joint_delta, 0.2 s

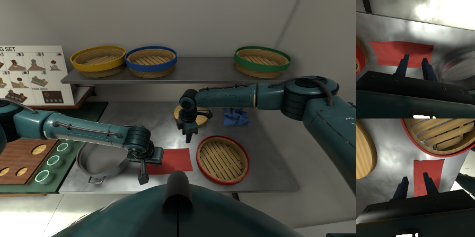R joints 85 15 -109 81 91 -70 -41, 475 -38 115, -3 2 -100, -95 -30 3, 40. L joints 79 36 -109 123 60 -75 88, 347 108 108, 15 0 -99, 9 100 1, 34. Torso joints 482. Base. Head 0 46. Camera 110 0 611, 70 0 -72, 0 -100 0

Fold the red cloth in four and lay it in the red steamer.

R491484512465520489386500 L491488504496490496530500 T499 B500500500 E501500
